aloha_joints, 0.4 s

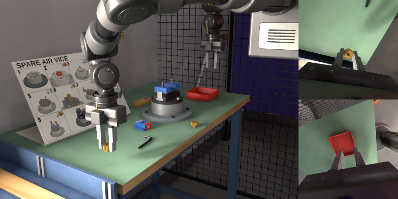R joints 106 50 -121 121 -69 0 75, 438 -342 161, 0 0 -100, -99 12 0, 32. L joints 91 64 -121 103 -60 -6 38, 431 473 58, 1 0 -100, -100 -1 -1, 27. Torso joints 837. Base. Camera -113 1111 427, 51 -81 -27, -85 -53 -2
[1.594, 1.113, -2.113, 1.797, -1.051, -0.104, 0.665, 0.24, 1.851, 0.868, -2.107, 2.109, -1.207, -0.006, 1.310, 0.29, 0.837, 0.000, 0.000, 0.000]

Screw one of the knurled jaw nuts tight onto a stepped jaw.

[1.682, 0.999, -2.044, 2.022, -1.196, -0.108, 1.191, 0.12, 1.844, 0.867, -2.109, 2.105, -1.203, -0.012, 1.307, 0.29, 0.839, 0.000, 0.000, 0.000]
